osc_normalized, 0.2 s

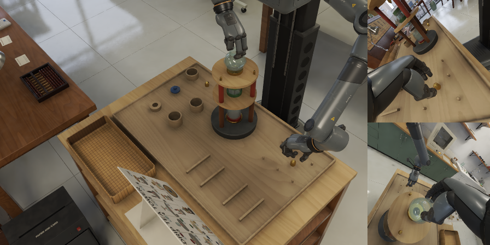R 424 197 385, 2 2 -100, 25 97 2, 35, tips 16 20 123, 26 72 125, 6 71 125, -13 42 57. L 392 499 69, 1 0 -100, -26 97 0, 33, tips 17 -22 124, 26 -72 125, 6 -71 125, -13 -40 67. Base. Camera 1092 943 1173, -33 -57 -75, -81 58 -9

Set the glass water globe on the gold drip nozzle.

[0.000, 0.000, 0.000, 0.000, 0.000, 0.000, 0.24, -0.008, -0.111, 0.019, 0.006, 0.064, 0.011, 0.000, 0.051, 0.014, -0.001, -0.001, -0.001, 0.000, 0.000, 0.000, 0.000, 0.000, 0.000, 0.31, 0.000, 0.000, 0.000, 0.000, 0.000, 0.000, 0.000, 0.000, 0.000, 0.000, 0.000, 0.000, 0.000, 0.000, 0.000]
